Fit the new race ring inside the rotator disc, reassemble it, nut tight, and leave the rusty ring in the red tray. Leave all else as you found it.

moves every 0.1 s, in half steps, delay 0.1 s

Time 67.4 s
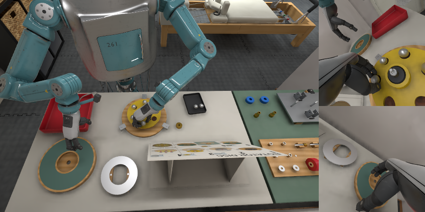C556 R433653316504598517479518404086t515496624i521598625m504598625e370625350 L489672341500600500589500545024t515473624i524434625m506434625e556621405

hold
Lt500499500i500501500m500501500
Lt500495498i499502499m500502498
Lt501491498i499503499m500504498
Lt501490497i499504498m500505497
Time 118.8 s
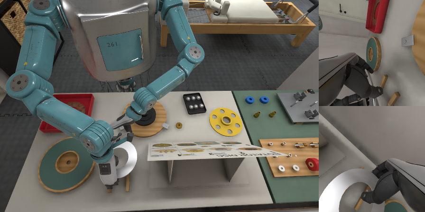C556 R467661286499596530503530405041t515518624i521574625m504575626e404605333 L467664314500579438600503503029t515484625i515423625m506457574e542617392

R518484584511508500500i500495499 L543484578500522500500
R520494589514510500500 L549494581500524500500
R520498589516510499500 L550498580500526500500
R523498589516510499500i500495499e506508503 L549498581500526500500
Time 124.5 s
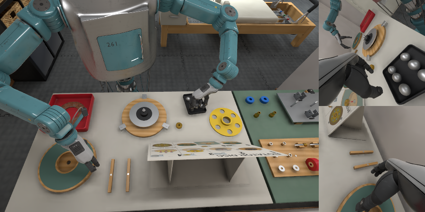C556 R437664298487598517562521424089t515495624i521599626m504599625e364602342 L559669361507597476594502534029t514483624i515423625m506457574e584603445

R451500450487470490500 L608502467520450509500e495498463
R475500471494482494500 L606504468517452511500e491504456
R490500490 L605504470515454510500
L585504475513462510500
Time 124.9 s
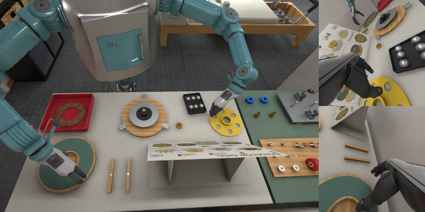C556 R427664286492599506579510439089t515495624i521599626m504599625e359602345 L581670355505600493576501565029t514483624i515423625m506457574e583602437

L561502482510472507500
L533500490504484501500
hold
hold
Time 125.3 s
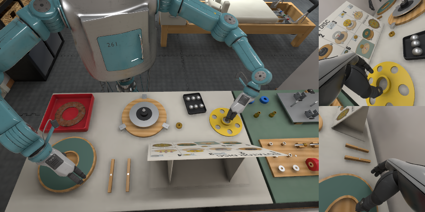C556 R426664286492599506579510439089t515495624i521599626m504599625e359602345 L594670351500600500562500579029t514483624i515423625m506457574e580604428

L501502501500500500500
L500502500
hold
Lt501501500i500499500
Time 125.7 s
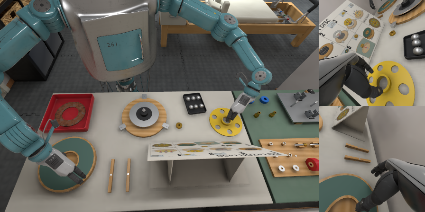C556 R427664286492599506579510439089t515495624i521599626m504599625e359602345 L595670351500600500561500580029t514483624i515423625m506457574e580604428

Lt501507501i502492501m499499511
Lt500517501i505481501m498489532
Lt500525499i505477499m499460547
Lt500523498i506480498m501440539
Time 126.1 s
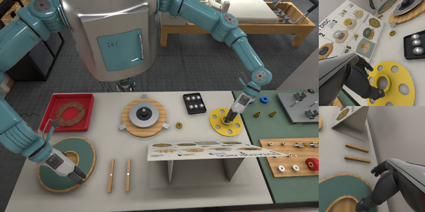C556 R427664286492599506579510439089t515495624i521599626m504599625e359602345 L594670351500600500561500580040t515490625i517414626m506456587e580604428

Li505489498m502452519
Lm502470503
hold
hold
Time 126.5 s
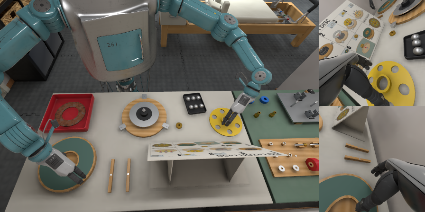C556 R427664286492599506579510439089t515495624i521599626m504599625e359602345 L594670351500600500561500580096t515512623i523395625m506397626e580604428

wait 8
L500502500t500497501i500501500
L499514499t500489502i500507501m500506500
L499526499t500484502i500512501m500511500
L499526499t500486501m500512500
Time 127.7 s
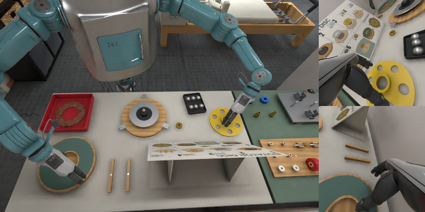C556 R427664286492599506579510439089t515495624i521599626m504599625e359602345 L594670351500600500561500580096t515511623i523397625m506394625e580604428

L499518499t500490500m500512500
L500514500t500499500i500505499m500510500
L500512500t500497499i500501499m500505500
L500512500i500502500m500504500
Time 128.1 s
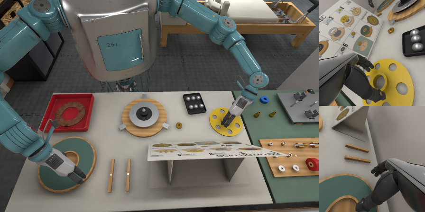C556 R427664286492599506579510439089t515495624i521599626m504599625e359602345 L594675351500600500561500580070t515495625i523409626m506410625e578607426

L499512501i500503500
L499512501t500498500i500503500m500503500
L500514500t500500501i501500500m500501500
L500516500i500501500
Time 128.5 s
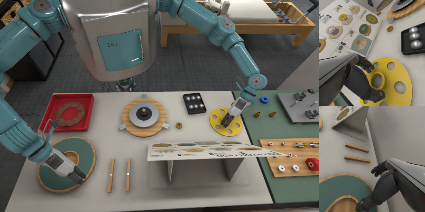C556 R427664286492599506579510439089t515495624i521599626m504599625e359602345 L594678351500600500561500580064t515493624i523413626m506414625e578608426

L500514500m500499500
L500508500
L500504500
hold
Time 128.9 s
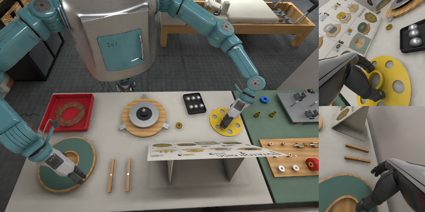C556 R427664286492599506579510439089t515495624i521599626m504599625e359602345 L594681351500600500561500580064t515493625i523414626m506414625e577609425

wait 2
Lt500501499i500501500m500503500
Lt500498499i500504500m500505500
hold
Lt500495500m500505500
Lt500495500i500504500m500505500
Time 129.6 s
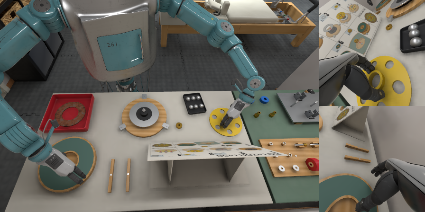C556 R426664286492599506579510439089t515495624i521599626m504599625e359602345 L594681351500600500561500580059t515491624i523416626m506418625e577609425

Lt500495500m500505500
Lt500496500i500504500m500505500
Lt500501500i500504500m500505500
Lt500501500i500505500m501500500
Li500505500m500499500
Li500505500
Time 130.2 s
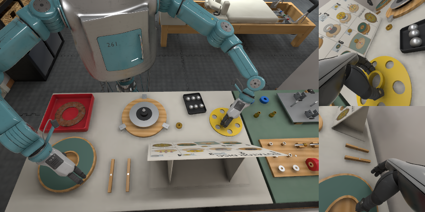C556 R426664286492599506579510439089t515495624i521599626m504599625e359602345 L594681351500600500561500580051t515489624i523422626m507423626e577609425

Li500506500
Li500506500
Lt500497500i500502499m500502499
Lt500490500i500504499m500505499
Lt501483498i499506498m500507498
L500498500t501483498i499508499m500507499
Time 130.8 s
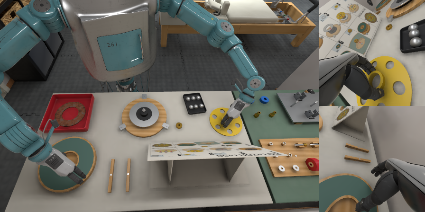C556 R426664286492599506579510439089t515495624i521599626m504599625e359602345 L594681351500600500561500580050t515489624i524425626m506423625e577609425

L501480499t501483498i499509499m500508499
L500456497i499510499
L500428497m500508498
L496412499i499509498e522452526
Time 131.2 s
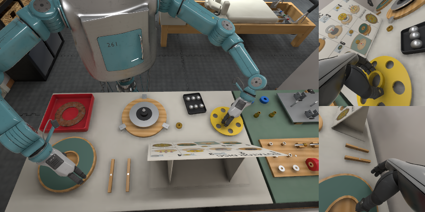C556 R427664286492599506579510439089t515495624i521599626m504599625e359602345 L594677351500600500561500580046t515486624i524426626m506424625e578607426

L479410501500502500500e524450533
L455420502e521458538
L424448505499504501500e518470541
L401472505499506501500
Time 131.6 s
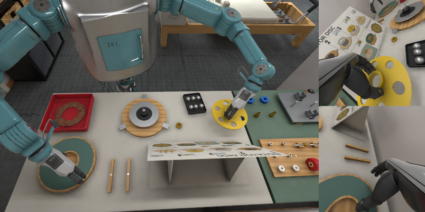C556 R427664286492599506579510439089t515495624i521599626m504599625e359602345 L590660351501600500561499579046t515487625i524426625m506425625e583598433

L388490506
L387494505500506503500
L385494506500506503500
L385494506500506500500
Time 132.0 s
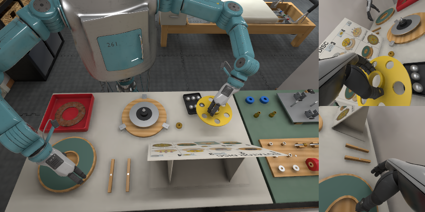C556 R427664286492599506579510439089t515495624i521599626m504599625e359602345 L568656352500600500564500577046t515487625i524426625m506425625e585596439

L385494506500506500500
L385496506500506503500e496494479
L385494506500506503500
L387494507499506501500
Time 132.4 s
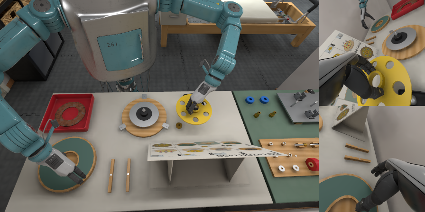C556 R427664286492599506579510439089t515495624i521599626m504599625e359602345 L544655353500600500567499574046t515487625i524426625m506425625e584595436

L385494506499506501500
L387494505501506501500
L387496505501506501500
L387496507500506500500e471504436
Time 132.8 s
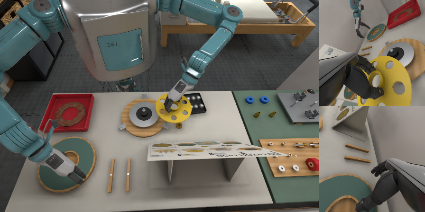C556 R427664286492599506579510439089t515495624i521599626m504599625e359602345 L521654354500600500570500571046t515487625i524426625m506425625e581596427

L385496509499506501500e465506433
L391496506e460510433
L412512505501504501500
L436528504
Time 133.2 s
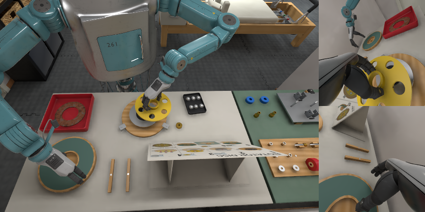C556 R427664286492599506579510439089t515495624i521599626m504599625e359602345 L500654356500600500573500569046t515487625i524426625m506425625e574598413

L469544503
L489550503
L500546500
L500538500
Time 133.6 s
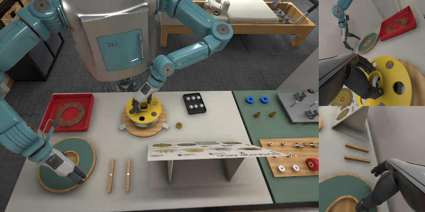C556 R427664286492599506579510439089t515495624i521599626m504599625e359602345 L489662356500600501574499568046t515487625i524426625m506425625e569604408

L500530500
L500526500
L500522500
L501522501
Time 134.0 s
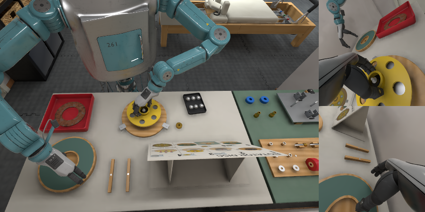C556 R427664286492599506579510439089t515495624i521599626m504599625e359602345 L489669356500600500574500568046t515487625i524426625m506425625e568608409

L501514501
hold
hold
hold
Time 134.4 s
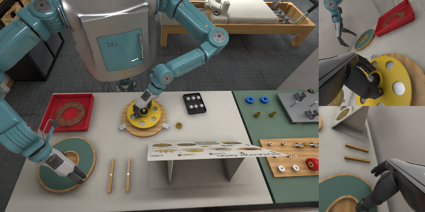C556 R427664286492599506579510439089t515495624i521599626m504599625e359602345 L489672356500600500574500568046t515486625i524426625m506424625e567610409

Lt501491499i500504499m500504499
Lt500501500i500501500m500501500
Li500499500m500499500
Lt500502500i500499500m500499500
Lt500502500i500498500m500498500
Lt500503500i500497500m500498500
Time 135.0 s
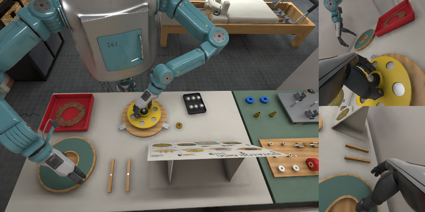C556 R427664286492599506579510439089t515495624i521599626m504599625e359602345 L489672356500600501574500568050t515488625i524424625m507422625e567609409

L500500500i500494500m500495500
Lt500501500m500496500
Lt500499500
hold
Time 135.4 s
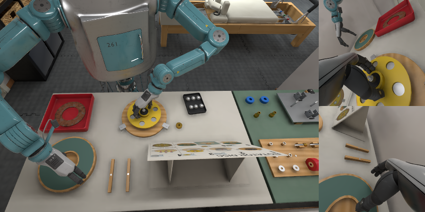C556 R427664286492599506579510439089t515495624i521599626m504599625e359602345 L489672356500600501574500568057t515490625i524418625m507418625e568609409

L500486500
L500458500t500499500
L517442503500494500500
L547444510500482500500
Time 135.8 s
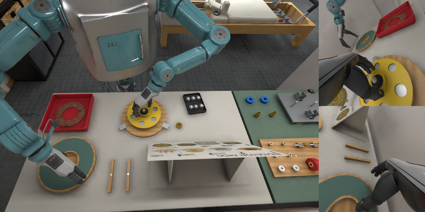C556 R427664286492599506579510439089t515495624i521599626m504599625e359602345 L489668356500600500574500568057t515489625i524418625m507418625e568608409

L583464516500466500500e550472563
L609490522500456500500e554482587
L624510527500450500500e550492602
L627516527500448500500
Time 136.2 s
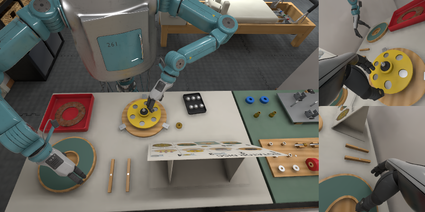C556 R427664286492599506579510439089t515495624i521599626m504599625e359602345 L507661360500600500554500584056t515489625i524418625m507418625e577602421

L627516527501448499500
L627514527501448499500
L627516527500448500500
L627516527500448500500
